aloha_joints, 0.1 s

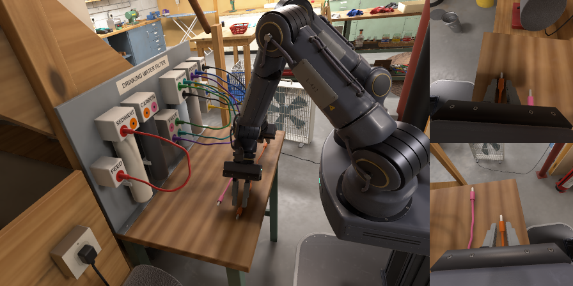R joints -36 56 -23 111 -44 48 152, 392 -199 38, -3 -57 -82, -100 6 0, 20. L joints -38 57 -19 109 -45 51 153, 401 166 39, 1 57 -82, 100 -1 0, 20. Torso joints 465. Base. Camera 211 716 613, 35 -78 -52, -94 -33 -12
[-0.655, 1.000, -0.339, 1.898, -0.782, 0.888, 2.664, 0.18, -0.624, 0.974, -0.399, 1.946, -0.776, 0.842, 2.657, 0.18, 0.465, 0.000, 0.000, 0.000]

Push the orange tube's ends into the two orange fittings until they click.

[-0.651, 1.040, -0.343, 1.889, -0.789, 0.860, 2.682, 0.18, -0.616, 1.003, -0.406, 1.947, -0.786, 0.804, 2.676, 0.18, 0.465, 0.000, 0.000, 0.000]
